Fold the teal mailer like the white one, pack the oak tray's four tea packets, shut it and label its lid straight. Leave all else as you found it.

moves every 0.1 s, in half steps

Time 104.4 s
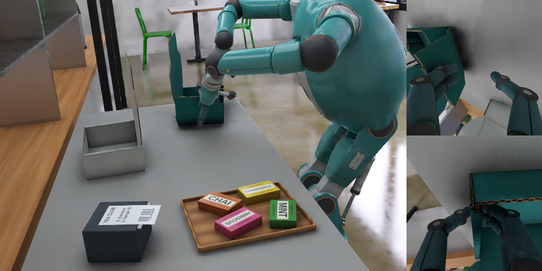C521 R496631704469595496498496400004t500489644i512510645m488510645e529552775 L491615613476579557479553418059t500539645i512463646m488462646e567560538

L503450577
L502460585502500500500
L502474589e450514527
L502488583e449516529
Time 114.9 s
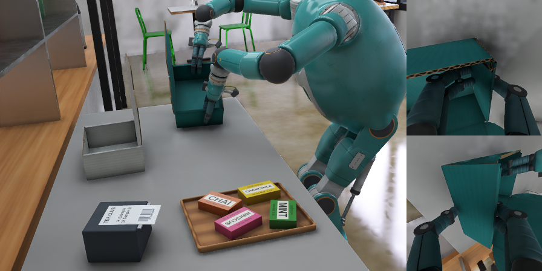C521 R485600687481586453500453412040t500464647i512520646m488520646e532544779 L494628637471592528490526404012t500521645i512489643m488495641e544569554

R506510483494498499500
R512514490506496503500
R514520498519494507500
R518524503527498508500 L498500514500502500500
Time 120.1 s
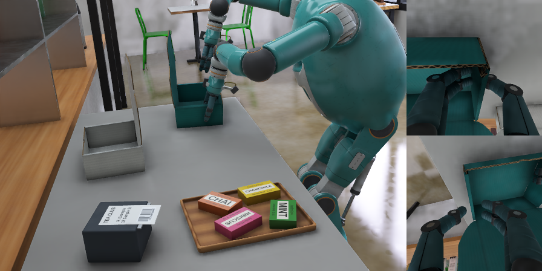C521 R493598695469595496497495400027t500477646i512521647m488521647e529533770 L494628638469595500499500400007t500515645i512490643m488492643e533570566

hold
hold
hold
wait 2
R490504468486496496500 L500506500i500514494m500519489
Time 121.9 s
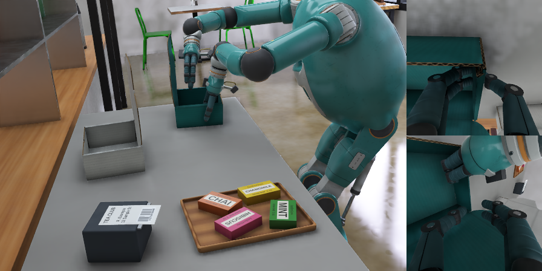C521 R480601648494571430503430429027t500477646i512521647m488521647e520561755 L493628639469595500499499400007t500516645i512491643m488493642e532570567

R477510432467494491500e495560451
R481512435473496492500e497550447
R484516439478496495500e502546446
R491520448486498498500e501534452
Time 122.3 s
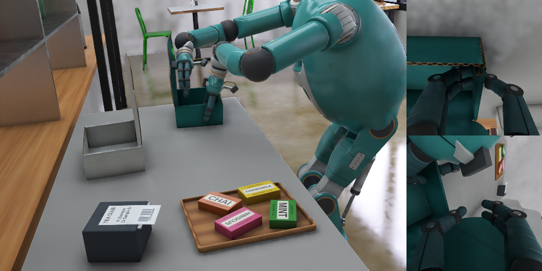C521 R476603633501555416501416445027t500477646i512521647m488521647e519572743 L493628639469595500499499400007t500516645i512491643m488493642e532570567

R497524461
R501514478
R499504492
hold
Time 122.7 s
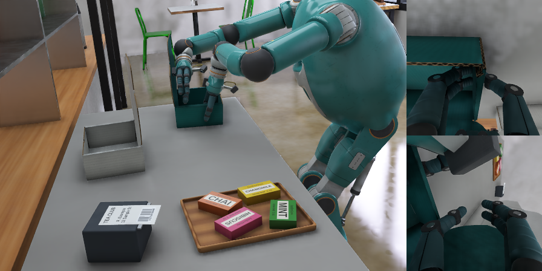C521 R476606628501553415501415447027t500477646i512521647m488521647e520575738 L493628639469595500499499400007t500516645i512491643m488493642e532570567

hold
R500504500 L500504502
R500506500500498500500 L500502502
R500508498 L500500500512498500500
R500506498 L500500498520498501500
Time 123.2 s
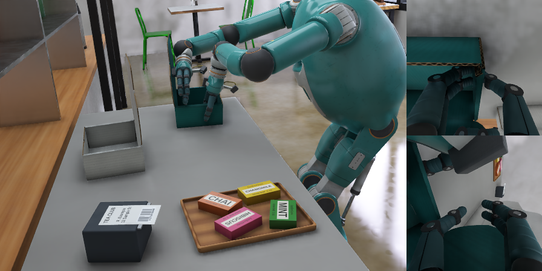C521 R476607628502553415502415447027t500477646i512521647m488521647e520576737 L493628640469595502500502400007t500516645i512491644m488493642e533571566

R500506498500498500500 L501500496524500501500
R500508498 L500502498520504501500
R500512498 L500502500506502499500
R500516500 L500502502494498499500
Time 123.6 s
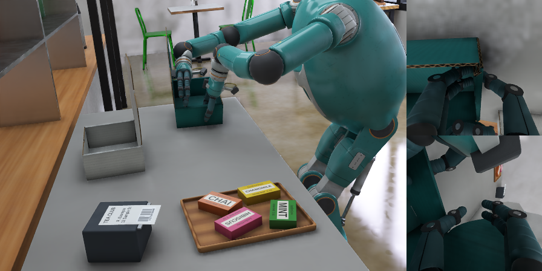C521 R476609627503553415502415447027t500477646i512521647m488521647e520577736 L494628639469594513499514401006t500516645i512491644m488494642e537571561

R500518502 L499504504488496500500
R499518504 L499504504486494500500
R500516502
R500518502
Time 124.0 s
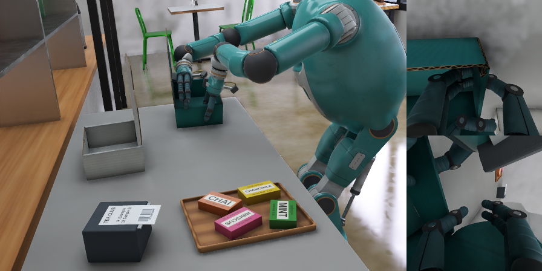C521 R476612628503553415502415447023t500481645i512521647m488521647e521579736 L493628639468595504502505400006t500516645i512492643m488494642e534571565

R500518502 L500502500
Rt500494502
Rt500491502 Lt500484494i500512493m500516490
Rt500489502
Rt500488503
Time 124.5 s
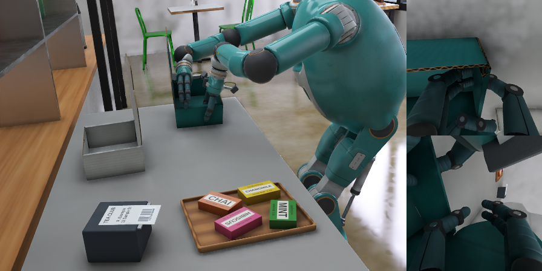C521 R476612628503553415502415447020t500484644i512521647m488521647e521579736 L493628639468595504502505400006t500516645i512492643m488495642e534571565

R499512508t500487503 L499502504
R498514512t500486503
R500514516t500486503 L499502506
R500516516t500486502 L499504506
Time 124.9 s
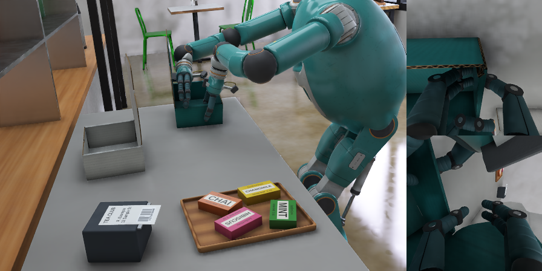C521 R476612629502553415502415447022t500482645i512521647m488521647e521579738 L493628640468595504502505400005t500516645i512492643m488494642e533571566

R500518516t500485502 L499504506
R500518514 L499504506500500498500
R501522510t500486502
R501528508t500485503
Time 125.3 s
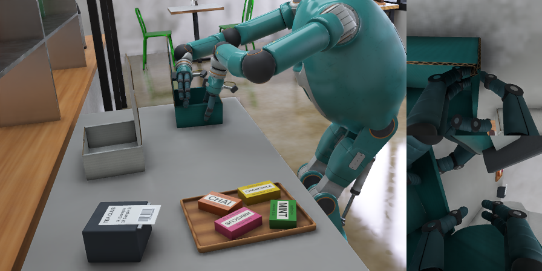C521 R476611631502553415503415447024t500480645i512521647m488521647e521579739 L493628641469595503502504400005t500515645i512492643m488493642e533571567

R501532508t500484503
R501534508
R499534508t500481503
Rt500480503
Rt500478503
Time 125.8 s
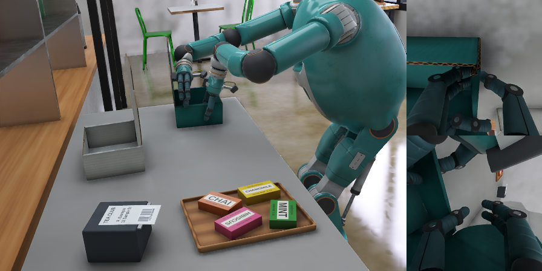C521 R476612631502553415503415447021t500483644i512521647m488521647e521579739 L493628641469595503502504400005t500515645i512492643m488494642e533572567

Rt500477503
hold
Rt500475504 L500502500
L500502498
Rt500474503 L501502496
Rt500473503 L501504494
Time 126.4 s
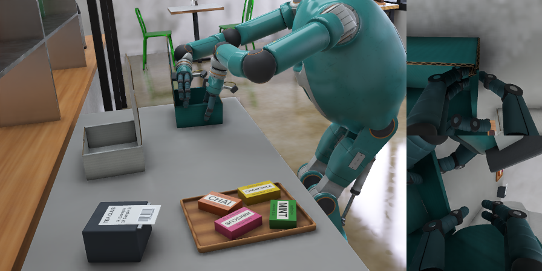C521 R476612631502553415503415447022t500482645i512521647m488521647e521579739 L493628640469595504502505400004t500514644i512492643m488493643e533571566

L501506494
Rt500472503 L501508496
Rt500472502 L501512496
Rt500472502 L501514496
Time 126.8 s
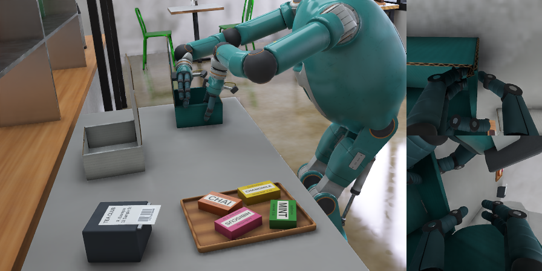C521 R476611631502553415503415447024t500480645i512521647m488521647e521579739 L493629640468595504502505400004t500513644i512491643m488493643e533572566

Rt500472502 L501514496
hold
L501514496t500488496
Rt500472502
Lt500491497i500510495m500514492
Lt500497499i500503499m500505498
Rt500472501 Lt500501500i500499500m500499500
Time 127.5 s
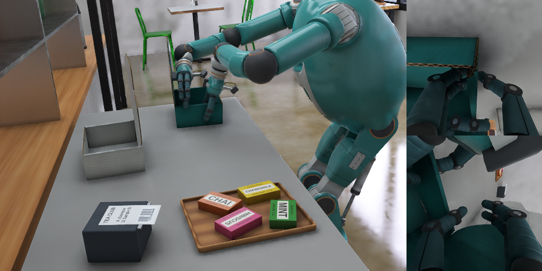C521 R476611631502553415503415447025t500479646i512521647m488521647e521579739 L493629640468595504502505400004t500513644i512491643m488492643e533572566

Lt500502500i500498500m500498500
Lt500503500i500498500m500498500
L498506498500500500500
hold
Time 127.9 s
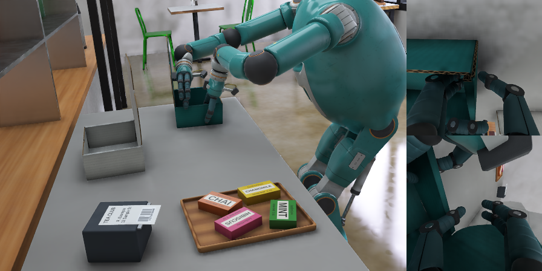C521 R476612631502553415503415447029t500475646i512521647m488521647e521579739 L494630640469595504502505400010t500516644i512488643m488489643e534572565

Rt500476502
Rt500477502
hold
Rt500478502 Li500500499m500501499
Rt500479502
hold
Rt500479502 L496504499
Rt500479502 L494506499m500502500
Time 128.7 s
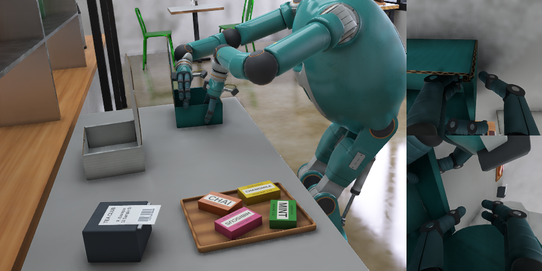C521 R476612631502553415503415447028t500476646i512521647m488521647e521579739 L494631640469595504502505400011t500516644i512487643m488489643e534572565

Rt500480502 Li500501500
hold
Rt500480502
Rt500480502 Li500501501
R501526508
R501502508t500481502e499494508
R501476508e496478512
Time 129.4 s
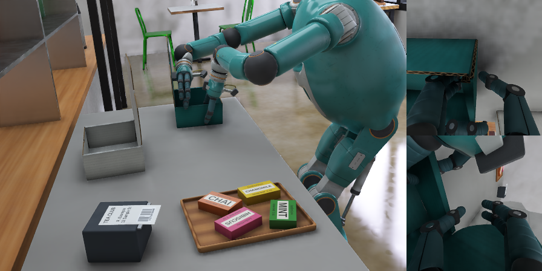C521 R476611631503553415503415447031t500473647i512521647m488521647e521578739 L493631640469595504502505400011t500516644i512488644m488489643e534573565

R499452508t500486501e494472511
R506444515500500498500t500495500e495468522 Lt500498502i500494503m500493504
R522458546510500499500t500512499
R537476578518502503500t500517498 Lt500497501
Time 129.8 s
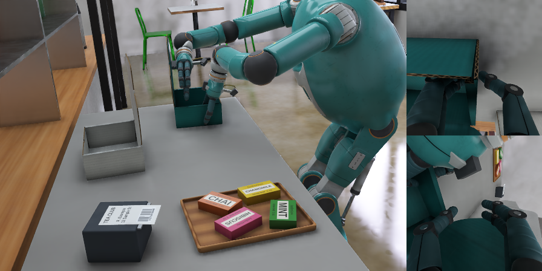C521 R478601636502556417502417444041t500463648i512521647m488521647e520571746 L493631639469595504502505400014t500515646i512484646m488485646e534572565

R541484593522502503500t500515498 Lt500495500
R543486595522502501500 Lt500499500i500501500m500501500
R544486591522500501500e523448578 Lt500496498i500503499m500504499
R540486590522500501500 L504502488t500493497i500507498m500507498
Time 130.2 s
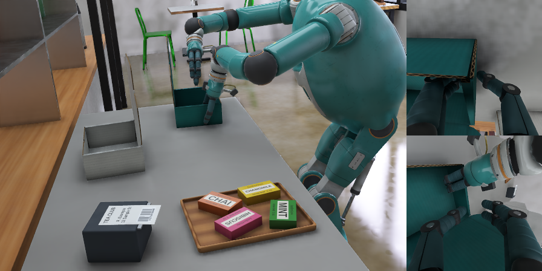C521 R487598657499569427503427431027t500477646i512521647m488521647e524560765 L493631639469595504502505400012t500512646i512483646m488484647e534572565

R535486594522502501500 L510500457t500487494i500510496m500511496
R527490595522502501500 L516500428500498500500i500509497
R513494597524500501500 L520502414
R502498599524500501500e534464545 L521500412500498500500t500491496
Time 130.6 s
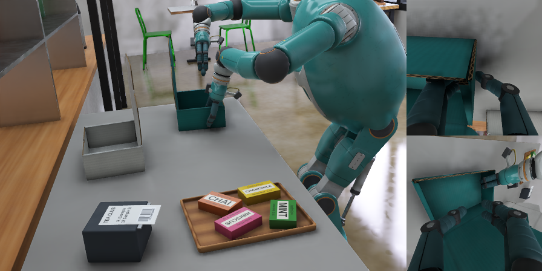C521 R492595678497580440503440420027t500477646i512521647m488521647e531552778 L496631626469595504503505400005t500509644i512486645m488487646e542569555

R498500601522502501500e536464544 L518500414500498500500
R496502600522502503500 L518500416498498500500
R496502602522502503500 L520500416498498500500
R496500600522502503500 L518498416500498500500
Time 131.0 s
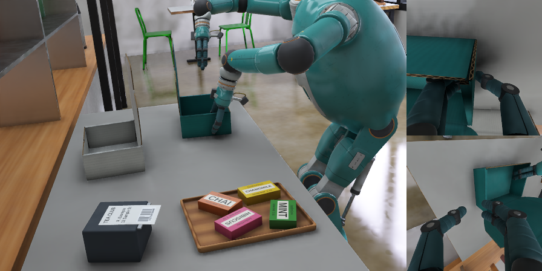C521 R491595700494588453502453412027t500477646i512521647m488521647e540546788 L500631608468595503504505400005t500509644i512487645m488487646e556560543

R496500600524502501500 L520500414500496500500
R496500600524502501500 L521500412
R496500600522502503500e538474528 L518500414
R495502590520502503500e533480523 L518500416498498500500
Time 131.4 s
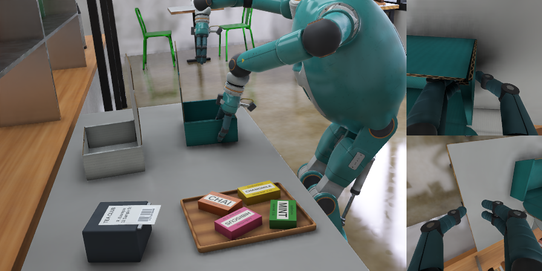C521 R490595723492595469502469405027t500477646i512521647m488521647e548541794 L504631589468595503506505400005t500509644i512487645m488487646e571548536

R497500550 L518500416
R500502514504500499500 L518500414500498500500
L519498412500498500500
L520498414
